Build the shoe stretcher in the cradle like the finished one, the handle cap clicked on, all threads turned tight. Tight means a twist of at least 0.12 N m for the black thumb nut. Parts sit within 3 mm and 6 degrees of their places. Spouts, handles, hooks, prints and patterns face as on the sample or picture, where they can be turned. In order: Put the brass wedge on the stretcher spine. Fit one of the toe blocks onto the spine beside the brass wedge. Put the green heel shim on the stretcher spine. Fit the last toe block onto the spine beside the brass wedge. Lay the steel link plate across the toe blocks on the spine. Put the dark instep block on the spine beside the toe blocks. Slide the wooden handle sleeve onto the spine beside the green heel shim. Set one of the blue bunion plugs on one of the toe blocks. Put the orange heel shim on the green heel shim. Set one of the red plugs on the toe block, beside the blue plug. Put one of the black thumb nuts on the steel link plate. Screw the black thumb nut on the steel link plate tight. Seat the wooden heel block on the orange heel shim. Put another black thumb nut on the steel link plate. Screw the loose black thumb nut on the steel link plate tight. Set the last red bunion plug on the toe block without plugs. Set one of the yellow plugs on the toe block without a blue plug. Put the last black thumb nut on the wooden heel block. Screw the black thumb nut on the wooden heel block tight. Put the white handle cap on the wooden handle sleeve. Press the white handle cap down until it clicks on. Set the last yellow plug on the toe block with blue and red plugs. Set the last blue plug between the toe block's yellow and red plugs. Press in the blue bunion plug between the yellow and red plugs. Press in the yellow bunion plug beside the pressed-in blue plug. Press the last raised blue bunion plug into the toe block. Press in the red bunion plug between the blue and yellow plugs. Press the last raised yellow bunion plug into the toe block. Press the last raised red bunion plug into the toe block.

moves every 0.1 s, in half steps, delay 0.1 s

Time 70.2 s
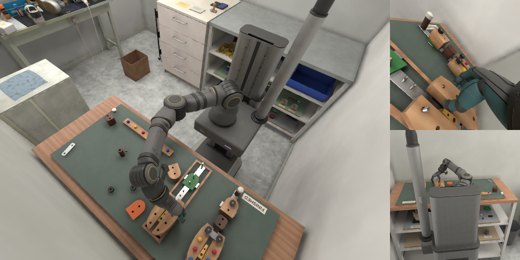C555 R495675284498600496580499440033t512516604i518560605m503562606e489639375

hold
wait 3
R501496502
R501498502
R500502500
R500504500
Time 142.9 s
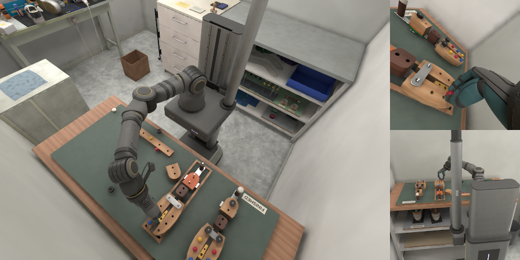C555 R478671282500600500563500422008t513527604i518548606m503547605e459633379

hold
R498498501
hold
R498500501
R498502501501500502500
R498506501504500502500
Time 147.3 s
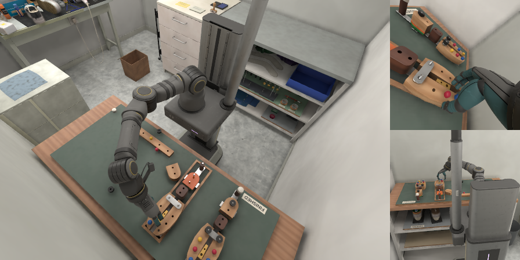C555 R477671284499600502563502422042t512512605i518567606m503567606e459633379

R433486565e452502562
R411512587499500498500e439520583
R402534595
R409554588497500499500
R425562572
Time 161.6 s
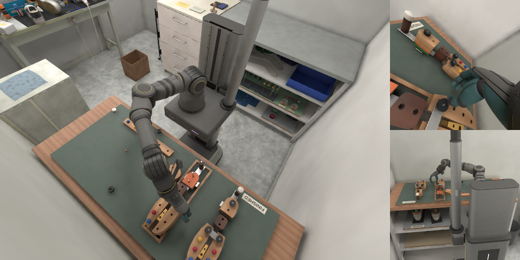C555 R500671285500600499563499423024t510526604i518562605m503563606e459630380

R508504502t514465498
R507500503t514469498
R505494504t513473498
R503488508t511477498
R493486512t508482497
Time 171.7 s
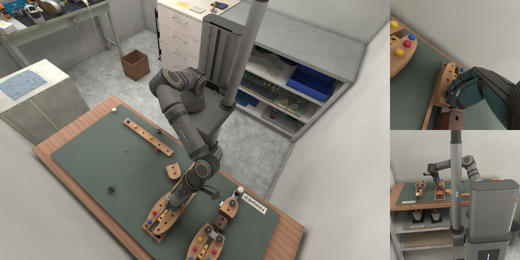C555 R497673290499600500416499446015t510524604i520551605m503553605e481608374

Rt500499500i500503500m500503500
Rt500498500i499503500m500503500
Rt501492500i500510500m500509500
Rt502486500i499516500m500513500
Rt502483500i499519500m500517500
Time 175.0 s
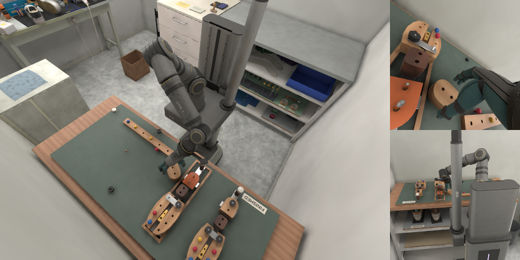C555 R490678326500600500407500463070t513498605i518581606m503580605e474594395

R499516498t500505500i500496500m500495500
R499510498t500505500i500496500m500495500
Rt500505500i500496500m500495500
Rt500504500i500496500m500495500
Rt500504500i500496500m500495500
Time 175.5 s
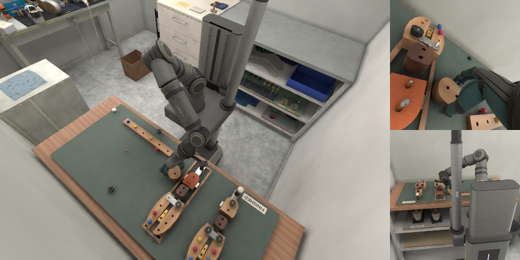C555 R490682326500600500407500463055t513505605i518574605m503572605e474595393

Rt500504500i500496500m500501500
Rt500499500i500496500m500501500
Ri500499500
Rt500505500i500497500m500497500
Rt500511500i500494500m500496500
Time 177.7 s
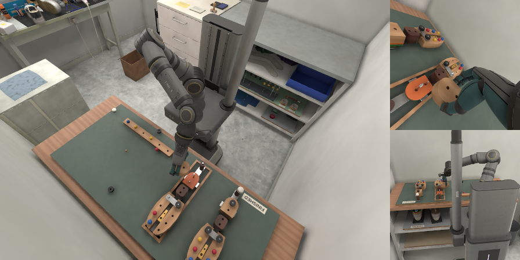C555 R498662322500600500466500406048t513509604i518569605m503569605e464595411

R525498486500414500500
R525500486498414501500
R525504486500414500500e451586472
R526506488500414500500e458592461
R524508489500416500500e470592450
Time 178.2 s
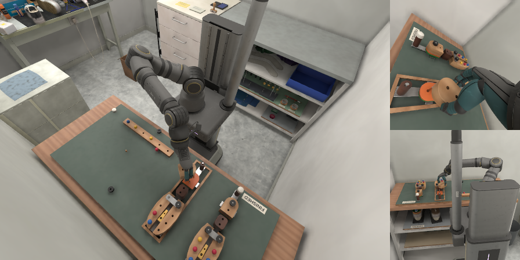C555 R504662319500600500532500405048t513509604i518569605m503569605e452610410

R523506487500420500500e484580446
R520506490500430500500e495564448
R516506492500444500500e502548456
R511504495500464500500t499514499
R505502497498480501500
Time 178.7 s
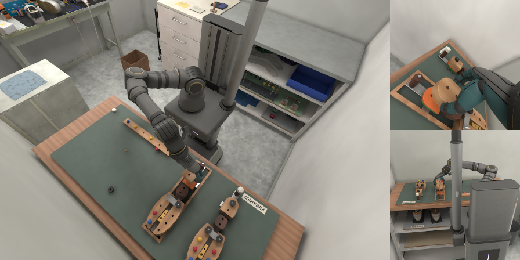C555 R509664317500600501578500438048t513509604i518569605m503569605e448628398

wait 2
R498498501500500500500
hold
Rt502514498
hold
R500502500
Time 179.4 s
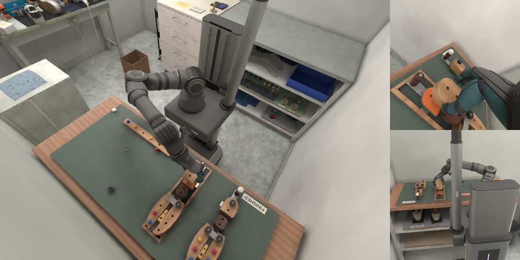C555 R509664316500600500580500441048t512508604i518569605m503569605e448629397

R500504500
R501506502
R500506500502500499500
R500508500
R500508500
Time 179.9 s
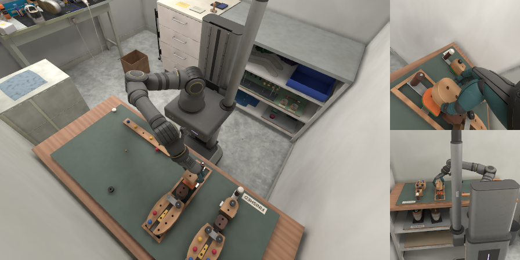C555 R509665316500600500580500441048t512508604i518569605m503569605e448629397

R500510500
R498514501
R498518501
R498520501
R500524500
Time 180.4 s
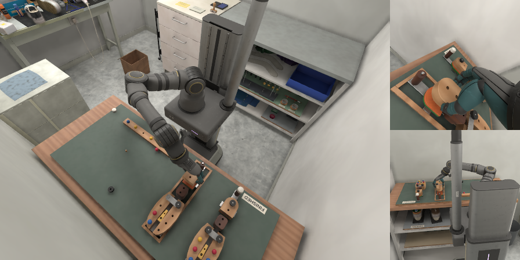C555 R509668316500600501580500441048t512508604i518569605m503569605e448630397

R500526500
R501530502500500500500
R501530502
R499530503
R498526501
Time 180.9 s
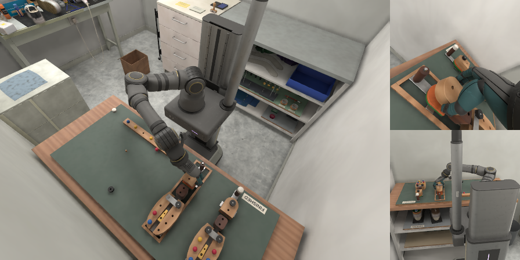C555 R509673316500600500580500440048t511508604i518568605m503569605e448631397

hold
R500512500t503515500
hold
Rt502514499i500491499m500495500
Rt502514498
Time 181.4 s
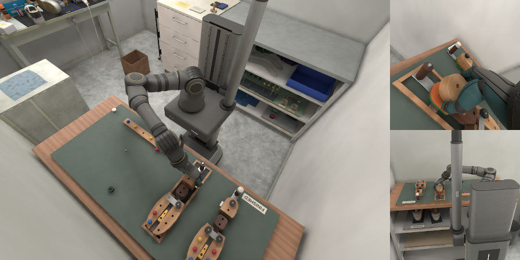C555 R509676316500600501580500440042t513511604i518566605m503566605e448632397

hold
Rt501510499i499494500m500498500
Rt500503500i500498500m500499500
Rt500499500i500501500m500501500
Rt500499500i500501500m500502500
Rt500498500i500502500m500503500
R498500501t500498500i500502500m500503500
Rt501498500i500503500m500503500
Ri500502500
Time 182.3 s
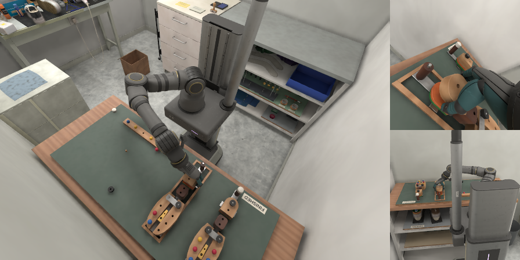C555 R509676316500600501580500440047t512509604i518569605m503568605e448632397

Rm500502500
hold
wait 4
R496486498502500489500
R493474497503498479500e493534504
R491470497504498473500
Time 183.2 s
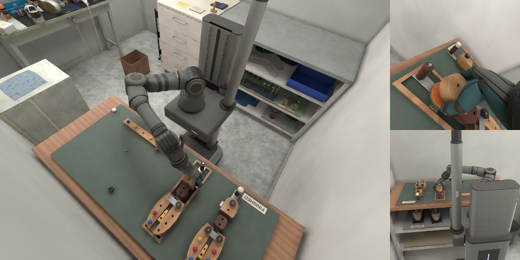C555 R509676316502600501580499440050t513508604i518571605m503571605e447633397

R492472498504498473500
R493480497504498481500
R494484499503498486500
R497492499
hold
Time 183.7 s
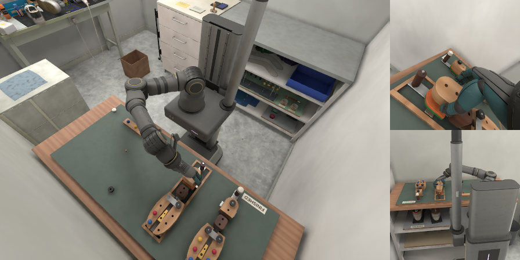C555 R508670316519598504580487442052t513507604i518571605m503571605e446640398

hold
hold
Rt500506500i500494500m500495500
hold
Rt500506500m500495500
Rt500505500i500495500m500495500
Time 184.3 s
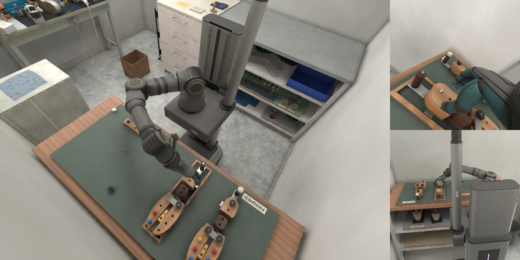C555 R508670316520598504580486442042t513512604i518566605m503567605e446640398

Ri500495500m500495500
Rt500504500m500495500
Rt500504500i500496500m500495500
Ri500496500m500495500
Rt500504500i500496500m500495500
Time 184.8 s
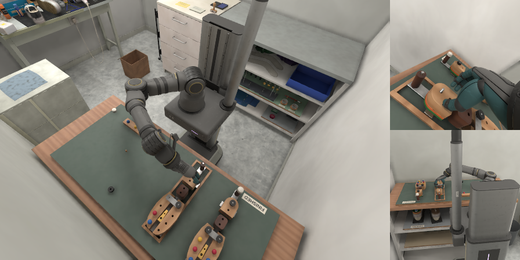C555 R508670316520598504580486442030t513517604i518560605m503560605e446640398

Rt499504500i500496500m500495500
Ri500496500m500494500
Rt500504500i500496500m500494500
Rt500504500i500496500m500494500
Rt500504500i500496500m500494500
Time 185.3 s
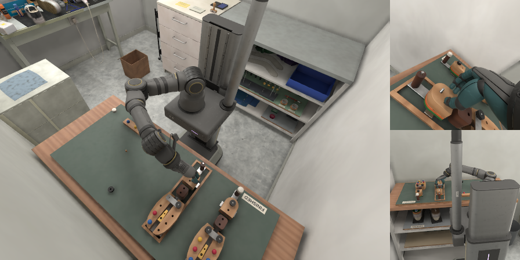C555 R508670316520598504580486442018t513522604i518554605m503551606e446640398

Rt500504500i500496500m500494500
Rt500504500i500496500m500494499
Rt500505500i500495500m500495499
Rt500505500i500495500m500497500
Rt500505500i500495500
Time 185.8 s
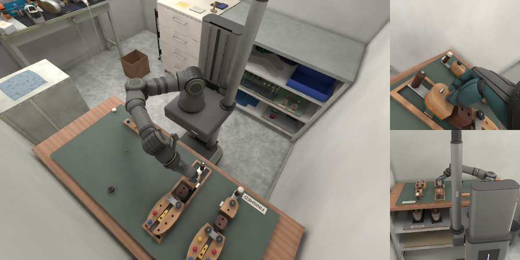C555 R508670316520598504580486442004t513528604i518548605m503543605e446640398

Rt500505500i500495500
Rt500505500
Rt500505500
Rt500503499i500497499m500499499
Rt501507498i499494498m500497499
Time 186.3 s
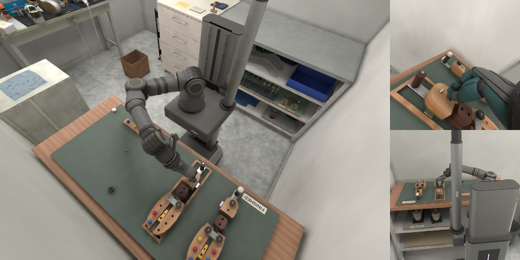C555 R508670316520598504580486442000t513534605i518543606m503542605e446640398

hold
Rt500504499i499496499m500499500
R498496504t500501499i500499499m500502500
R495492508t500492500i500510501m500511501
R485486524499500503500t501481500i501521501m500519501
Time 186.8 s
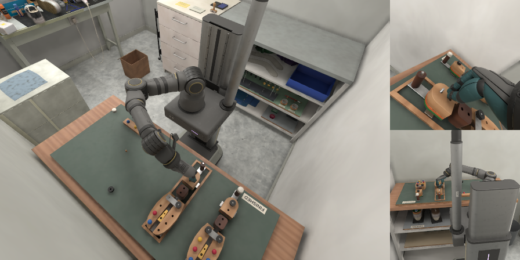C555 R508670316520598504580486442000t512534605i518541605m503542605e446640398

R468480547498502504500t501479500i501521500m501520500
R450480578497500507500i500518499m501516500
R435488602498500508500i500511498m500510499e476504606
R426496617499500510500e482512626
R422506625499500513500e492520639
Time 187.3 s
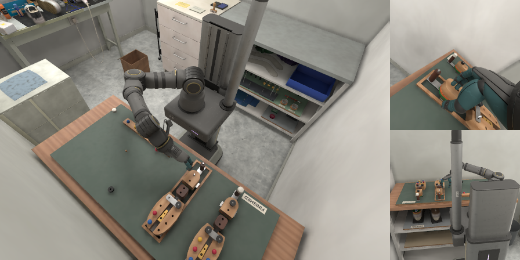C555 R499666331516599502580489441040t513513605i518566606m503565605e443639411

R419516629499500513500m500501500e506528644
R419528629500500512500e522534643
R419540629500500512500e538540640
R421546628500500512500e555544639
R427548619500498512500
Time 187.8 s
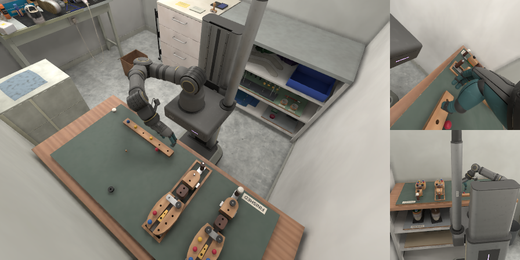C555 R480672359506600501581495441043t513512604i518567605m503567605e445646444

R437544601499498510500
R453536574
R470524546501500504500
R485512521
hold
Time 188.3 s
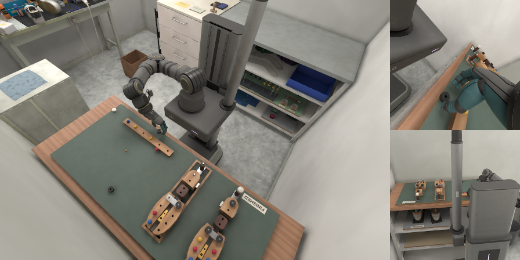C555 R469680378501600499581499441043t513512604i518567605m503567605e457653465

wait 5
R499500498
hold
hold
R499508498t500505500i500495500m500495500
R499516498
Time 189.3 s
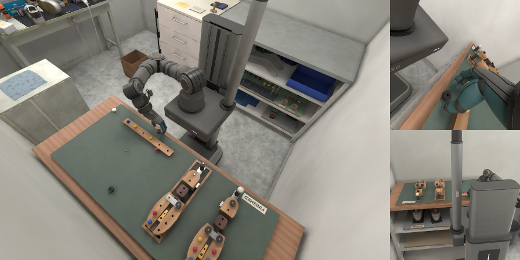C555 R469680378500600500581500441043t513512604i518567605m503567605e458653466

R499520498t500505500m500495500
R499518498t500504500i500496500m500495500
R499514498t500504500i500496500m500495500e502510499
R499508498501500502500t500504500i500496500m500495500e500506500
Rt500504500i500496500m500495500e499504498
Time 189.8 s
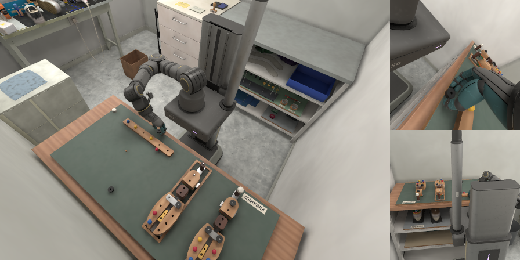C555 R468684378500600500581500441027t513519605i518559605m503558605e459654466

Rt500504500i500496500m500495500
Rt500505500i500496500m500495500
Rt499505500i500496500m500495500
Rt499505500i500496500m500495500
Rt500499500i500496500m500500499
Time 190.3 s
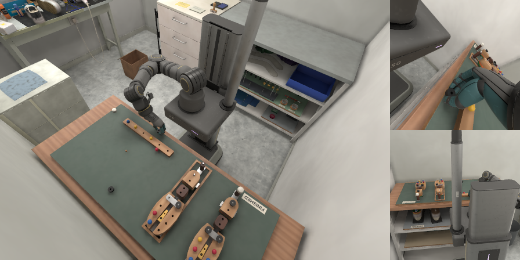C555 R469684378500600500581500441017t513523605i518554605m503552606e458654466

Rt500504499i499499500m500499499
Rt501509498i499498499m500498499
R499498498t501512496i499497498m500497499
R499490496t501509498
R502474484500504500500i500495499m501496499
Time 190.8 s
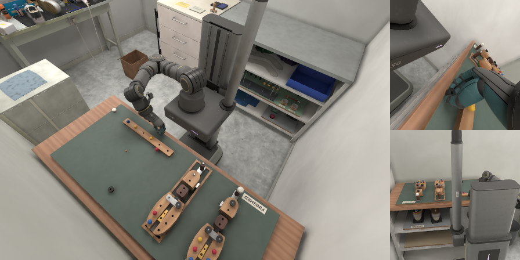C555 R469684378500600500581500441015t513526604i517554605m503552605e458654466

R506458470500510500500
R514444441500522500500t500507498
R521436415500532500500
R526438390499540498500e448442424
R531448375499546498500t500510497i500494498m500495498e452432412
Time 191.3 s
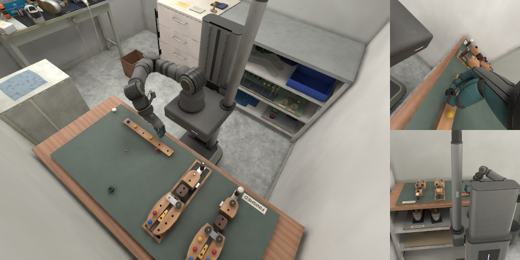C555 R471673366499600501572501430016t513525605i518554605m504552606e452647459

R533466367497550499500t500511497e461424404
R534482366498550501500i499493498e472420394
R534494366498550501500t500511497i499494498e483422387
R533500364497552499500e496422381
R533502364497552499500e511424374
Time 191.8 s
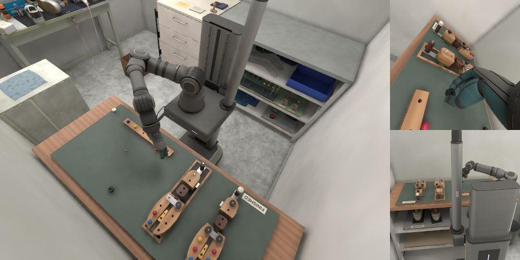C555 R479668337500600502541502409015t513525604i518553605m503552605e444630436

R534502366497550499500e525430369
R533502367498550501500e536442369
R530502373497548502500e546456372
R524504391497542502500
R520504413497534502500
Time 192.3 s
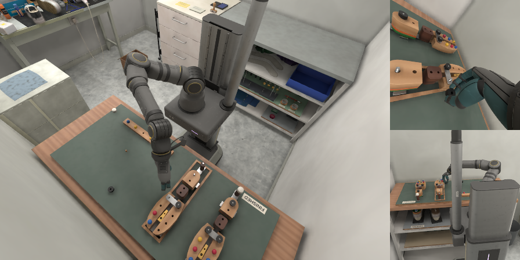C555 R486668307500600502503502400015t513525604i518553605m503552605e449616407

R512502445498522501500
R504502469498512501500
Rt501509498i500495499
R498500497t500508498i500496499m500496498
hold
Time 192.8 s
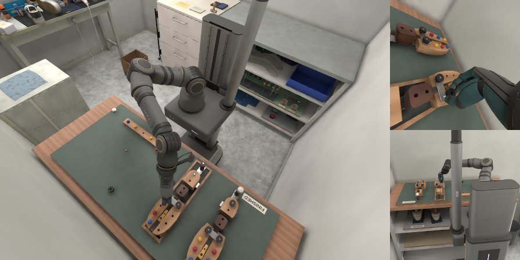C555 R489669297500600501490501400015t513525604i518553605m503552605e456614394

hold
hold
hold
R497500502
hold
hold
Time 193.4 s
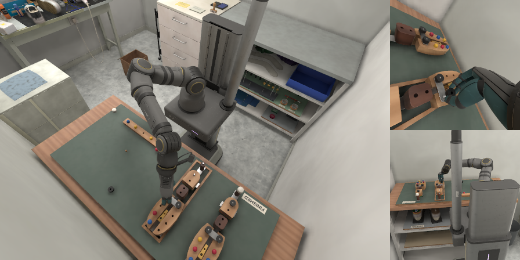C555 R488669297499600501490500400015t513525604i518553605m503552605e456614394

hold
R501500502499502498500
R501502502
R499504503498502497500
R498506501
R498508501
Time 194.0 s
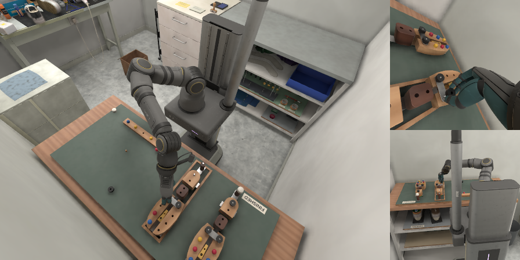C555 R489670297501600499489500401015t513525604i518553605m503552605e455614395

R498510501499500498500
R498510501
R498510501
R500512500
R500514500t500510497i499495498
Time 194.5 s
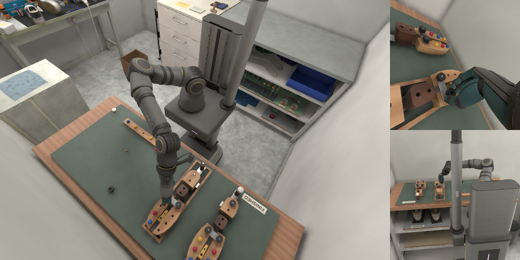C555 R489671297502600499489499401015t513525604i518553605m503551605e455614395

R498514501t501511497i499494498
Rt501512497
R497512499
hold
hold
R497508499
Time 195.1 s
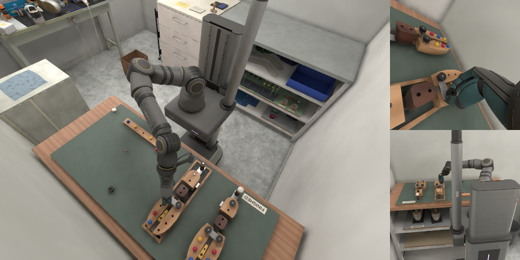C555 R489671297502600498489499401014t513525604i518553604m503551604e455614395

R497504499
R497498499
R498494501
R498492501
R498490501
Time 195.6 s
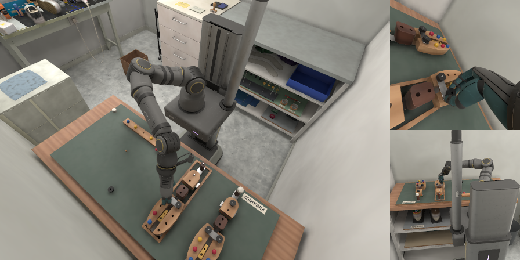C555 R489671297502600499489499401015t513525604i518553605m503551605e455614395

Rt500508498i500496499m500497499
hold
hold
hold
R499500498503500498500e497512495
R498502497505500497500
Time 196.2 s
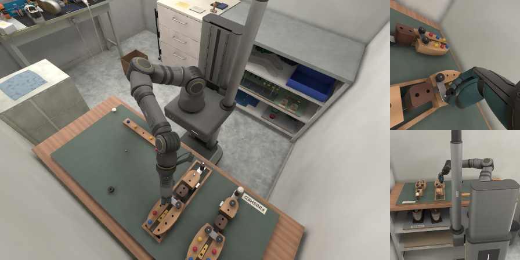C555 R489670297502600499489499401015t513525605i518553605m503552605e455614395

R497504495507498496500
R498506497506498494500
R499508498
R498508501
R498510501
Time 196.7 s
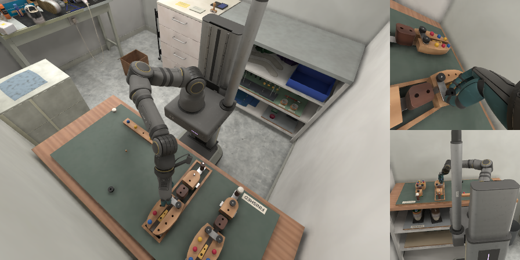C555 R488671297505600503490504401015t513525605i518553605m503552605e455616394

R497510499
R500512500
R500510500
hold
R499504498
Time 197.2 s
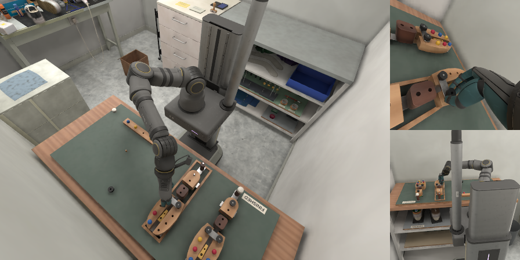C555 R488673297505600503490503401015t513525605i518553605m503551605e455617393

Rt500510497i499495499
Rt500511497i499494499m501497500
Rt500512497
Rt500509498i500496499m501498500
Rt500503499i500499499m500499499
Rt500499500i500501500m499501500
Rt500499500i500502500m499502500
Rt500499500i500502500m500503500
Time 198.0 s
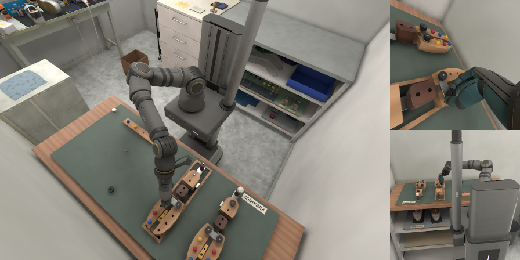C555 R488673297505600503490503401017t513523605i518553605m503551605e455617393

Rt500498500i500503500m500503500
Rt500495500i500506500m500507500
Rt500493499i500507500m500509500
Rt500495499
Rt500498500m501504500
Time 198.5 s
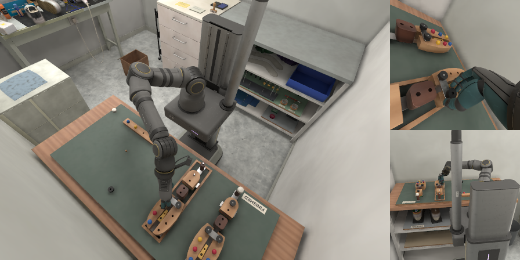C555 R488674297505600503490504401030t513517604i518560605m503560605e455617393

R496498501
R481494493497500507500
R467490483495500510500
R469490467494500509500
R480494458
